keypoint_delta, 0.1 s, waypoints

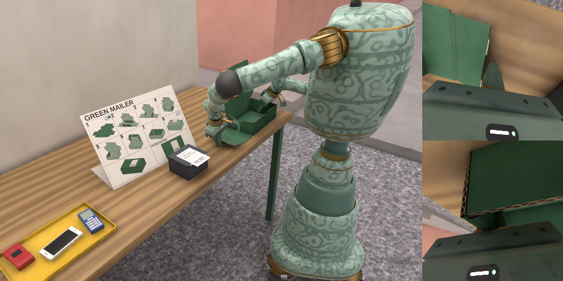R 253 740 1511, -39 87 30, -60 1 -80, 9. L 20 747 1177, 9 99 13, -60 16 -79, 0. Base. Camera 764, -1 53 85, 100 2 0

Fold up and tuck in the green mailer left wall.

R501513502490498494501498508 L497495505527493531525487529 B500500500
